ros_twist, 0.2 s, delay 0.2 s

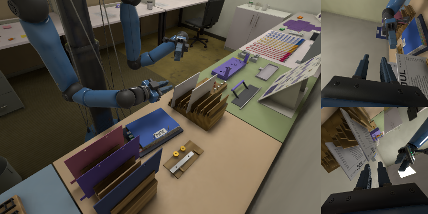R 443 130 185, 8 99 -13, -94 12 32, 21. L 375 264 270, 57 -82 0, 0 0 -100, 32. Base. Camera 869 -364 656, -50 53 -68, 70 72 5

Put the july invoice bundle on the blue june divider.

right_twist: {linear: {x: 0.034, y: 0.000, z: -0.047}, angular: {x: -0.28, y: -0.46, z: 0.35}}
right_gripper: {position: 0.021}
left_twist: {linear: {x: 0.000, y: 0.000, z: 0.000}, angular: {x: 0.00, y: 0.00, z: 0.00}}
left_gripper: {position: 0.032}
cmd_vel: {linear: {x: 0.000, y: 0.000}, angular: {z: 0.00}}
